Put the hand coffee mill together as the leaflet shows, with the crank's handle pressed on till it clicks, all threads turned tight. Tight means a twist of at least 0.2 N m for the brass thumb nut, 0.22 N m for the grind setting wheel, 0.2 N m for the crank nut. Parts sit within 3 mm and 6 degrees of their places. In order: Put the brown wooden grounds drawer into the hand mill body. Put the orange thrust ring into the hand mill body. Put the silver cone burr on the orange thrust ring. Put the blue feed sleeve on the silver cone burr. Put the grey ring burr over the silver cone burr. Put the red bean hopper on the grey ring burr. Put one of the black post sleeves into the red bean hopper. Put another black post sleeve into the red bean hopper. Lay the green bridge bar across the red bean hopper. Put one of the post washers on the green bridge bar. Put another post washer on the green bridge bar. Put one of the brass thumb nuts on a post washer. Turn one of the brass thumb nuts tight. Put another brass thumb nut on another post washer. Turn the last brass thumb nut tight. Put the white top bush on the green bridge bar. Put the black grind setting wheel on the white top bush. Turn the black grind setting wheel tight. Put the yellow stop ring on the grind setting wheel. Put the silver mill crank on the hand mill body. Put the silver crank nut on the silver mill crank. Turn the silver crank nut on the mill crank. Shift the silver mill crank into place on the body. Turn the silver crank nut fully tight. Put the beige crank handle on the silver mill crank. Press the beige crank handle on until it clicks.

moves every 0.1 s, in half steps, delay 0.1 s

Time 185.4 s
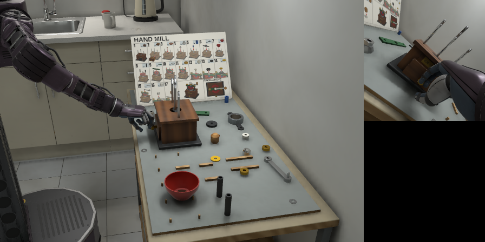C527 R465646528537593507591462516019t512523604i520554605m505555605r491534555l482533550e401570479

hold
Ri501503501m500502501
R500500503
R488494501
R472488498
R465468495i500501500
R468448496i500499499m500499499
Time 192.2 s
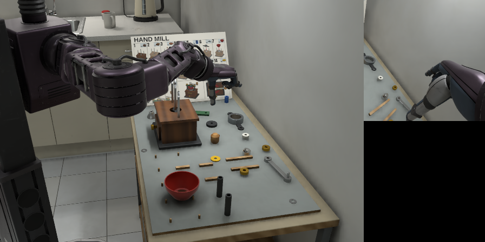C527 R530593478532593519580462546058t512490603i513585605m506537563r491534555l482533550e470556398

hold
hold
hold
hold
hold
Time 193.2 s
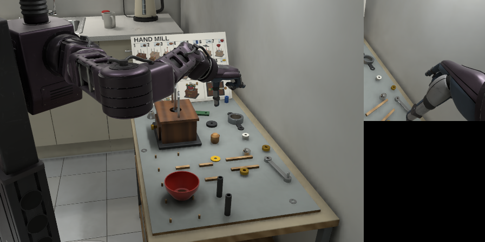C527 R531593478532593519580462547058t512490603i513585605m506537563r491534555l482533550e473557396

R500552503e500546500
R500554503e500548500
R498550501e497548500
R498548501e497550500
R498540501e497550500
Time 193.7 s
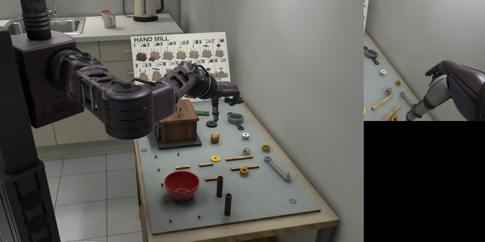C527 R531606478532593519580462547058t512490603i513585605m506537563r491534555l482533550e473568397

R500526503e499538498
hold
hold
hold
hold
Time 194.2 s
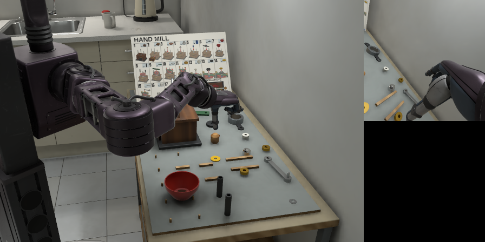C527 R531611478532593519580462547058t512490603i513585605m506537563r491534555l482533550e473575396

hold
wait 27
R498514521497484507500t501507501i500495499
R498528543494468512500t501512497i500488491
R501544568491452518500t500515490i500488490
R503552578492442523500t499512487i500490487
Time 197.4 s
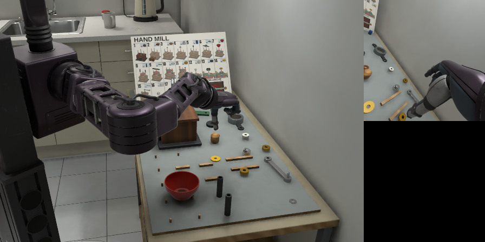C527 R531614481527594520576466555048t513497604i513578604m506537563r491534555l482533550e475575398

R502558587491436526500t500510489i501491493
R502558587490434524500t501511495i501490497
R500558590490432524500t500502500i500498499m500500499
R500556590490432524500t500511498i501491497m500500497r500500499l500500498
R498556592490432524500t500503499i500498500m499500500r500500501l501500500
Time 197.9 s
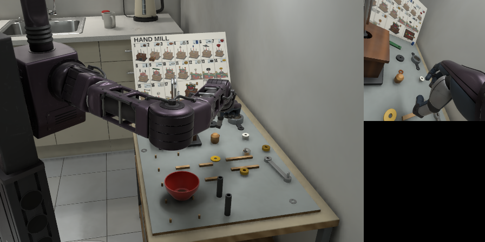C527 R531628501498598518544485589023t513514591i514563592m506537563r491534555l482533550e493582413

R497556590490434524500m500500501
R497558590490434524500t500500499i500497500m500500501r500500501
R497558590490434524500t501508498i502489496m500500498r500500498l500500498
R498562589490436524500t501500500i500501500m500499500r500499500l499500500e534542679
R497562580490442521500m500500501e519516682
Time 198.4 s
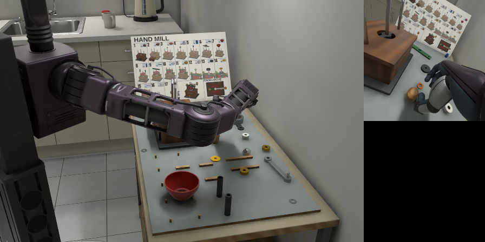C527 R529642521471596500492498600014t513520590i515556590m505537562r492534555l482533550e509598445

R498554553494462512500m500500501r500500501l500500501e506498632
R499540523498482504500e497498570
R498524501
R499512498
hold
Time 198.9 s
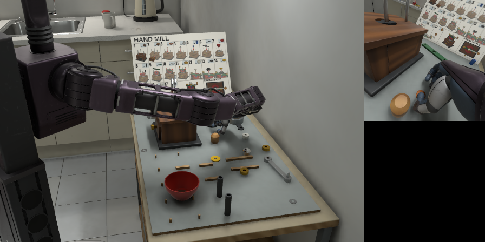C527 R529653532463592486464499593018t514518590i514561591m505537562r492534556l482533550e510601472

R498500501
hold
R498500497
R499504496
R502508496
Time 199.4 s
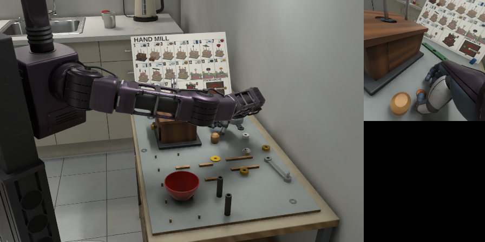C527 R529654532463592486464500593018t514518590i514561591m505537562r492534556l482533550e510601472

R502510496e499500506
R499512496e500496503
R499510496
R500510497
R499510498
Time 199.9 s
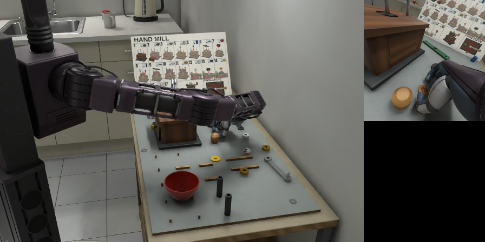C527 R529657531463592486464500593018t514518590i514561591m505537562r492534556l482533550e510601472

R497512500
R496510501
hold
R497498500
Rt499499501
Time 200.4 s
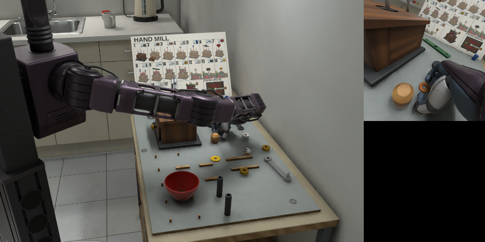C527 R530659531463592486464500593018t514518590i514561591m505537562r492534556l482533550e510602473

Ri499501501
hold
Ri500501500
Ri500501500
Rt501505500i501495500
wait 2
R497500502i500495500
Ri500495500
